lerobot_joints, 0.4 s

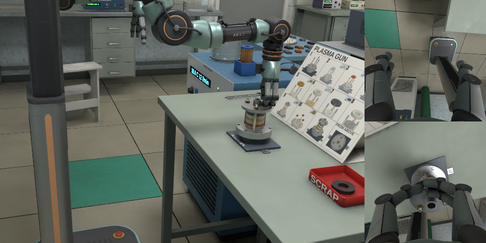R joints 22 9 71 8 -94 103, 537 -305 120, 0 0 -100, -27 -96 0, 2, tips 0 -12 129, 12 5 130, -12 9 131. L joints -23 31 139 30 -110 114, 276 291 225, 0 0 -100, 0 -100 0, 126, tips 0 75 145, 12 -74 147, -12 -74 147. Torso joints 945. Base. Camera -148 -1393 554, 32 87 -37, 94 -33 4
{"right_j1.pos": 22.5, "right_j2.pos": 8.7, "right_j3.pos": 71.3, "right_j4.pos": 8.0, "right_j5.pos": -93.8, "right_j6.pos": 103.0, "right_grip.pos": 1, "right_thumb_x.pos": 0.0, "right_thumb_y.pos": -12.0, "right_thumb_z.pos": 129.1, "right_index_x.pos": 11.5, "right_index_y.pos": 4.7, "right_index_z.pos": 129.8, "right_middle_x.pos": -11.5, "right_middle_y.pos": 9.2, "right_middle_z.pos": 130.6, "left_j1.pos": -23.1, "left_j2.pos": 30.6, "left_j3.pos": 138.5, "left_j4.pos": 29.9, "left_j5.pos": -109.6, "left_j6.pos": 113.8, "left_grip.pos": 100, "left_thumb_x.pos": 0.0, "left_thumb_y.pos": 75.1, "left_thumb_z.pos": 145.5, "left_index_x.pos": 11.5, "left_index_y.pos": -74.1, "left_index_z.pos": 146.5, "left_middle_x.pos": -11.5, "left_middle_y.pos": -74.1, "left_middle_z.pos": 146.5, "t1.pos": 945.0, "forward.pos": 0.0, "left.pos": 0.0, "turn_left.pos": 0.0}

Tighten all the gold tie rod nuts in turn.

{"right_j1.pos": 22.5, "right_j2.pos": 8.7, "right_j3.pos": 70.8, "right_j4.pos": 8.1, "right_j5.pos": -93.3, "right_j6.pos": 105.6, "right_grip.pos": 0, "right_thumb_x.pos": 0.0, "right_thumb_y.pos": 3.0, "right_thumb_z.pos": 119.8, "right_index_x.pos": 11.5, "right_index_y.pos": -5.4, "right_index_z.pos": 123.7, "right_middle_x.pos": -11.5, "right_middle_y.pos": -5.3, "right_middle_z.pos": 123.0, "left_j1.pos": -23.0, "left_j2.pos": 30.0, "left_j3.pos": 138.7, "left_j4.pos": 29.4, "left_j5.pos": -110.1, "left_j6.pos": 113.5, "left_grip.pos": 100, "left_thumb_x.pos": 0.0, "left_thumb_y.pos": 75.2, "left_thumb_z.pos": 145.4, "left_index_x.pos": 11.5, "left_index_y.pos": -74.1, "left_index_z.pos": 146.5, "left_middle_x.pos": -11.5, "left_middle_y.pos": -74.1, "left_middle_z.pos": 146.5, "t1.pos": 944.8, "forward.pos": 0.0, "left.pos": 0.0, "turn_left.pos": 0.0}
